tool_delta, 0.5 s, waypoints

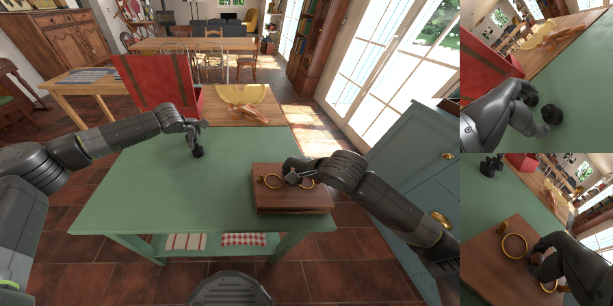R 214 454 318, 2 100 5, -19 -5 98, 20, tips 15 29 124, 24 63 125, 7 64 125, -10 42 56, -22 42 51. L -151 433 513, 1 99 10, -13 11 -99, 77, tips 14 -1 124, 21 -93 126, 4 -92 125, -12 -93 121, -28 -93 108. Base. Head 0 40. Camera 530, 0 71 70, 100 0 0

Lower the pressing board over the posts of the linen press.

R501499511500500500485t502519494i498490497m500490496r500500500l501499501 L500500500t500500500i500500500m500500500l500499500 B500500500
